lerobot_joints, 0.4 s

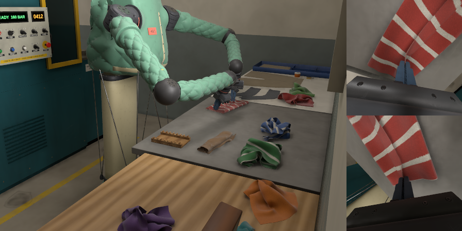R joints 57 25 -85 110 82 -82 18, 515 94 823, -38 19 -91, 81 -41 -42, 2. L joints 61 64 -91 126 64 -77 -10, 545 294 830, -1 0 -100, -97 -25 1, 2. Torso joints 757. Base. Camera 1228 -1631 1393, -48 82 -32, 86 51 2
{"right_j1.pos": 56.6, "right_j2.pos": 25.3, "right_j3.pos": -85.4, "right_j4.pos": 109.7, "right_j5.pos": 81.7, "right_j6.pos": -82.1, "right_j7.pos": 18.4, "right_grip.pos": 2, "left_j1.pos": 61.4, "left_j2.pos": 64.3, "left_j3.pos": -90.8, "left_j4.pos": 126.1, "left_j5.pos": 63.6, "left_j6.pos": -76.5, "left_j7.pos": -10.1, "left_grip.pos": 2, "t1.pos": 756.7, "forward.pos": 0.0, "left.pos": 0.0, "turn_left.pos": 0.0}

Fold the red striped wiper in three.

{"right_j1.pos": 56.7, "right_j2.pos": 25.2, "right_j3.pos": -85.4, "right_j4.pos": 109.7, "right_j5.pos": 81.8, "right_j6.pos": -82.3, "right_j7.pos": 18.5, "right_grip.pos": 0, "left_j1.pos": 61.4, "left_j2.pos": 64.3, "left_j3.pos": -90.7, "left_j4.pos": 126.1, "left_j5.pos": 63.8, "left_j6.pos": -76.5, "left_j7.pos": -10.2, "left_grip.pos": 0, "t1.pos": 756.7, "forward.pos": 0.0, "left.pos": 0.0, "turn_left.pos": 0.0}
